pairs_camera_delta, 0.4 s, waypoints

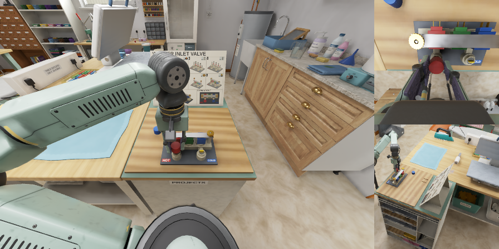R -39 70 427, 0 73 68, 100 0 0, 31. Base. Head 0 43. Camera 435, 0 -73 -68

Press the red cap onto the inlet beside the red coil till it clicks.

position x=+0 y=+6 z=+6 grip=-31 | base forward=+0 left=+0 turn_left=+0.0 | head pan=-0.1 tilt=+0.0
